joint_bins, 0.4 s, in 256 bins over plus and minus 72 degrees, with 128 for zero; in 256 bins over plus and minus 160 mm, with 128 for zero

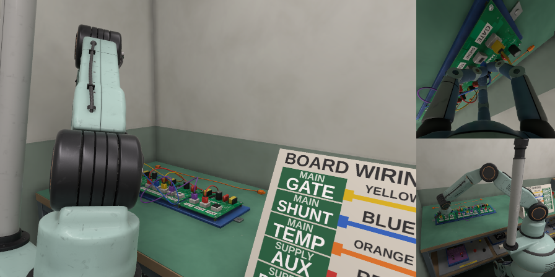R joints -62 46 81 -59 48 94, 395 518 68, 58 -3 -81, 81 15 57, 6, tips 0 -4 140, 13 4 145, -15 1 145. Torso joints 243. Base. Camera -265 -402 401, 77 61 -19, 63 -78 1

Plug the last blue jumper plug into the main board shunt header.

128 129 128 127 127 130 6 128 128 128 128 128 128 128 128 128 128 128 128 128
